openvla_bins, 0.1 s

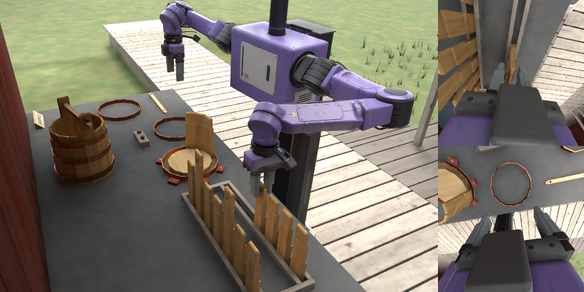R -170 -282 1489, -2 85 52, -43 -48 76, 94. L 113 116 1033, -1 85 53, 90 -22 37, 30. Base. Camera 1595, 1 -85 -52

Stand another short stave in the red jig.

128 128 128 128 128 128 255 128 128 128 128 128 128 0 128 128 128
